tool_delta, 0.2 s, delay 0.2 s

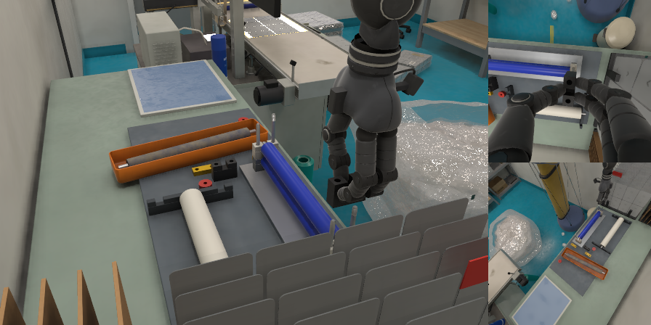R 146 369 520, -4 100 6, 33 7 -94, 14, tips 0 -18 176, 15 18 177, -15 18 177. Base. Camera 1442, -1 54 84, 100 2 0

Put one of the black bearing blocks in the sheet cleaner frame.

R501503508499501502487t500511496i500491497m500490496 B500500500
